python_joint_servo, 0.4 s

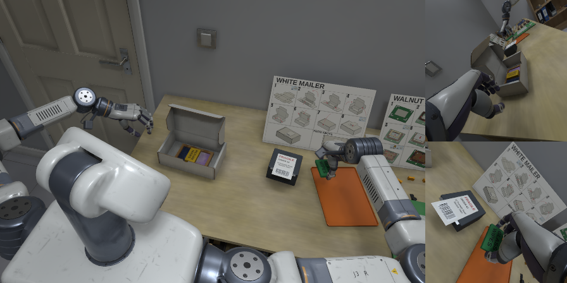R joints 76 75 -76 93 85 -53 1, 580 -428 100, 0 0 -100, 96 29 0, 43, tips 15 8 124, 15 86 126, 6 45 63, -10 43 56, -22 41 51. L joints 75 61 -81 91 134 -48 -64, 575 207 106, 12 -36 -93, -30 88 -38, 30, tips 15 -24 124, 21 -69 126, 4 -70 125, -13 -70 122, -27 -72 109. Torso joints 537. Base. Camera -141 -211 894, 67 15 -72, 24 -97 2
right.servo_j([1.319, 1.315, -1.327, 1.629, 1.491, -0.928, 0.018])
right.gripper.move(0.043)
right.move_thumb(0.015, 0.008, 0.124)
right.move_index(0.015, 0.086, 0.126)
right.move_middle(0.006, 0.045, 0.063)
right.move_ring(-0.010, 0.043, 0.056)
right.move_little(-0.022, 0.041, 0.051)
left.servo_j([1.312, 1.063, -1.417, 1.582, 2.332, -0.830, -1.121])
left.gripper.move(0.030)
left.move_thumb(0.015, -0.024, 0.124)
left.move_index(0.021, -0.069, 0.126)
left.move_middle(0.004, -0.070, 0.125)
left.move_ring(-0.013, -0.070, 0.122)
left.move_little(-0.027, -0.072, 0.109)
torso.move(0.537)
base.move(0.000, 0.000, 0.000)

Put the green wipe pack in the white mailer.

right.servo_j([1.321, 1.287, -1.320, 1.931, 1.227, -1.018, 0.471])
right.gripper.move(0.027)
right.move_thumb(0.016, 0.019, 0.125)
right.move_index(0.016, 0.074, 0.125)
right.move_little(-0.021, 0.040, 0.052)
left.move_thumb(0.015, -0.024, 0.125)
left.move_middle(0.004, -0.070, 0.126)
